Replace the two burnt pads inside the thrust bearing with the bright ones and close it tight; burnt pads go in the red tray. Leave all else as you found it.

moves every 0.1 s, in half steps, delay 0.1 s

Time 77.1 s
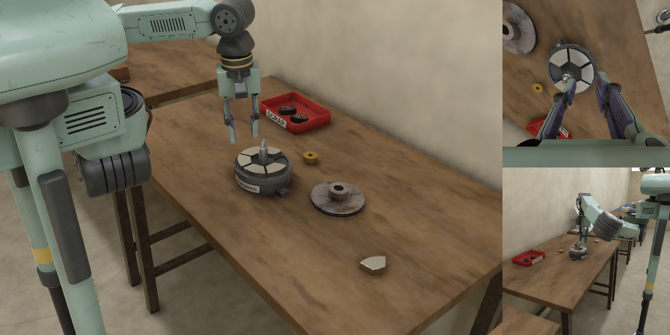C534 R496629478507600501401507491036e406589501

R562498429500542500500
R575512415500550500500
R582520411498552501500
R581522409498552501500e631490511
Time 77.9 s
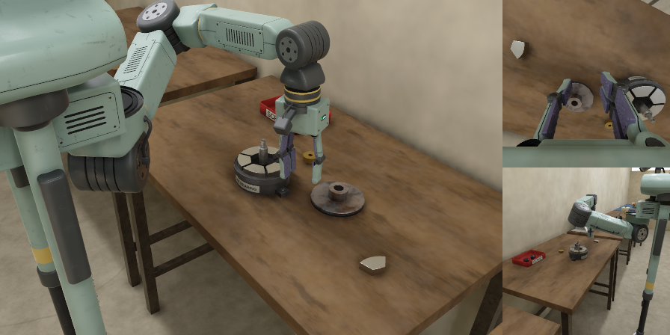C534 R527633443505600496419506558048e454584506

R580522410499552498500
R581522409499552498500
R582526411499552498500
R576528419499548498500
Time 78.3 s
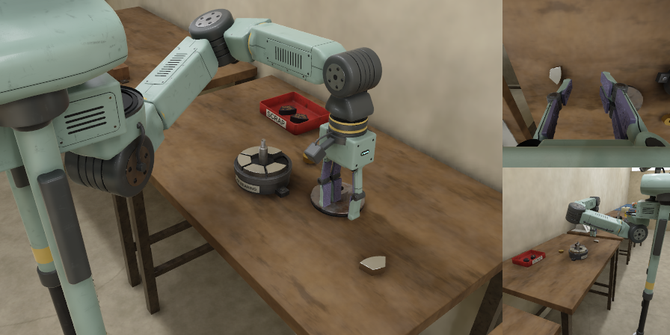C534 R544638424503600495446506584048e482586498

R560534436499538498500
R544540451498528499500
R526540474498516499500
R510530491499506498500
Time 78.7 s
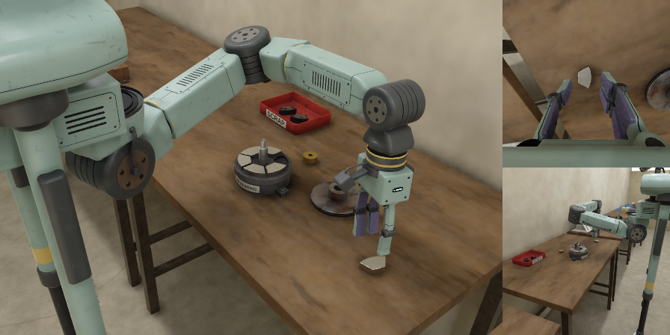C534 R555645410501600493470507595048e499591487

R502518499
hold
hold
hold
R502508501
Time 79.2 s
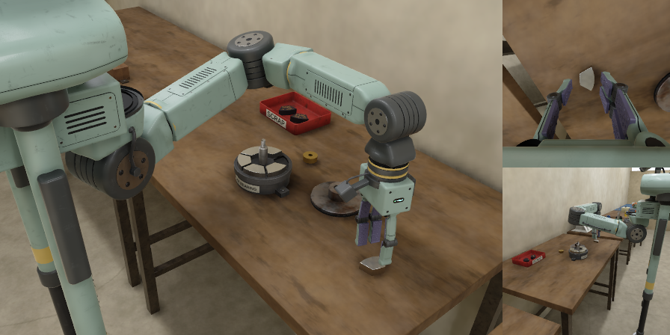C534 R555649410502600493471507595048e501593487

R502518501500498500500
R502528501500496500500
R501532502
R501526502
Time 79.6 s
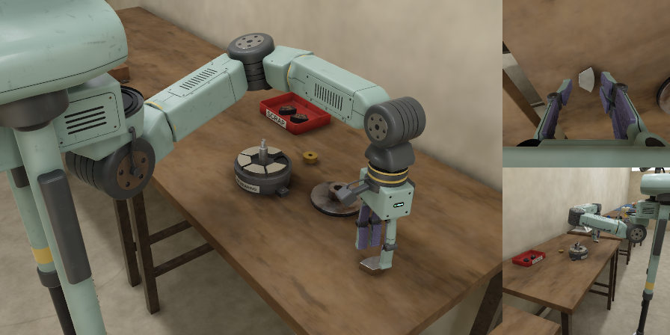C534 R556652410502600493470507595048e501595487

R500520500
R500512500
hold
hold
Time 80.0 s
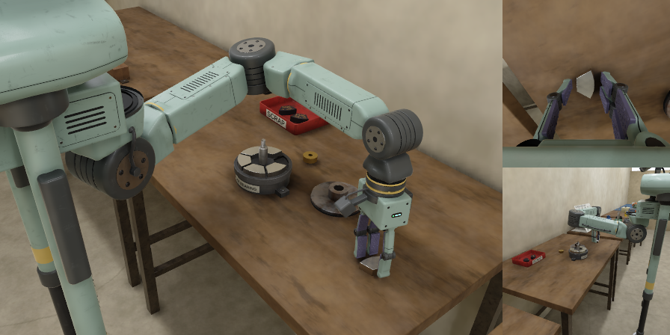C534 R556657411502600493469507595048e501597487

R500498500500500500460
R500498500500500500460
R500500500500500500460
R500500500500500500460
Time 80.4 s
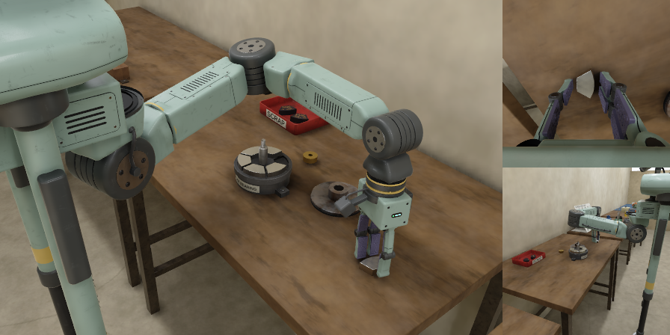C534 R556656411502600493469507595042e501597487

R500500500500500500466
hold
hold
hold
